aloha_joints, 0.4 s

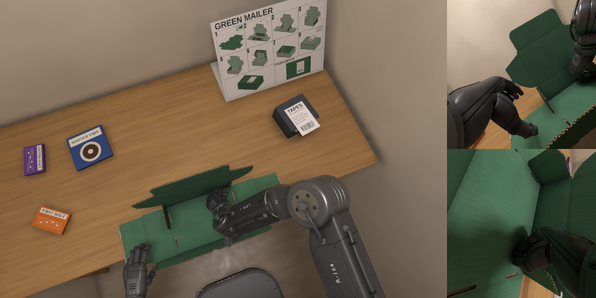R joints 101 7 -145 101 42 -46 65, 505 -81 815, 21 -53 -82, 65 70 -28, 0, tips 12 31 105, 17 42 103, 3 42 104, -11 40 101, -23 42 92. L joints 74 73 -122 141 -32 -55 117, 409 179 918, 46 -29 -84, -86 10 -51, 61, tips 12 -2 104, 18 -76 105, 3 -77 105, -11 -77 102, -22 -75 92. Torso joints 737. Base. Camera 354 -27 1788, 32 -11 -94, -35 -94 0
[1.292, 1.282, -2.130, 2.456, -0.561, -0.957, 2.038, 0.76, 0.012, -0.002, 0.104, 0.018, -0.076, 0.105, 0.003, -0.077, 0.105, -0.011, -0.077, 0.102, -0.022, -0.075, 0.092, 1.756, 0.129, -2.532, 1.765, 0.729, -0.806, 1.136, 0.00, 0.012, 0.031, 0.105, 0.017, 0.042, 0.103, 0.003, 0.042, 0.104, -0.011, 0.040, 0.101, -0.023, 0.042, 0.092, 0.737, 0.000, 0.000, 0.000]

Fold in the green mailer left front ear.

[0.790, 1.305, -2.120, 2.342, -1.230, -1.314, 2.137, 0.76, 0.013, -0.002, 0.104, 0.018, -0.076, 0.105, 0.003, -0.077, 0.105, -0.011, -0.077, 0.102, -0.023, -0.078, 0.090, 1.744, 0.127, -2.537, 1.754, 0.727, -0.800, 1.133, 0.00, 0.014, 0.046, 0.099, 0.017, 0.040, 0.103, 0.004, 0.042, 0.103, -0.010, 0.039, 0.101, -0.023, 0.042, 0.092, 0.735, 0.000, 0.000, 0.000]
